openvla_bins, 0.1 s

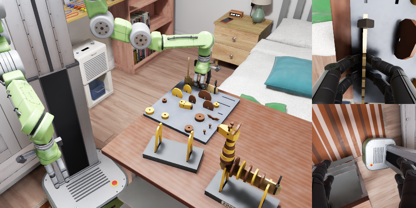R -368 221 971, -12 66 74, -62 -64 46, 126, tips 18 -74 147, 18 74 147, -18 74 147, -18 -74 147. L 240 -99 1436, 4 79 62, -59 51 -62, 4, tips 18 10 147, 18 -10 147, -18 -10 147, -18 9 147. Base. Camera 855, -3 -79 -62

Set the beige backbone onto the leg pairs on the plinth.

128 128 128 128 128 128 255 128 128 128 128 128 128 128 128 128 128 128 128 128 124 125 128 128 128 0 129 122 125 128 136 124 128 134 125 128 122 125 128 128 128
